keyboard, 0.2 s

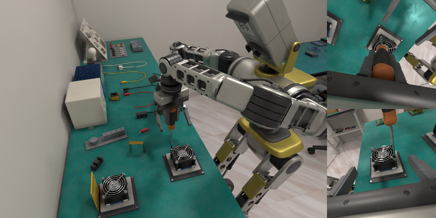R 30 569 654, 23 38 -90, -97 0 -25, 110. L 14 475 582, 0 100 -1, 84 1 55, 29. Base. Camera 694, -2 59 81, 100 3 0

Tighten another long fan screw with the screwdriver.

L> e24 x29
